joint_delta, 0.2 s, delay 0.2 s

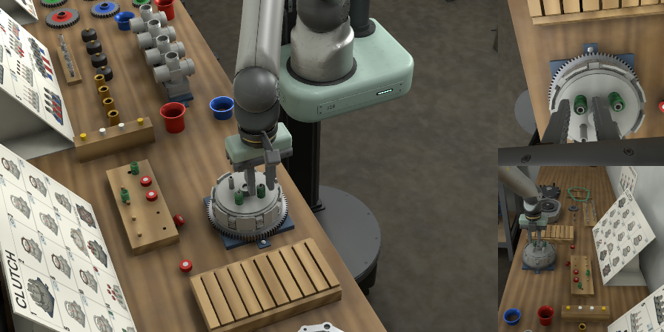R joints 54 24 17 113 -10 45 -31, 397 -293 96, 0 0 -100, 0 -100 0, 26. Torso joints 484. Base. Camera 1284 -608 1024, -69 23 -68, 36 93 -5

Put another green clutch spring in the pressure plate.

R508483503489509527488500 B500500500
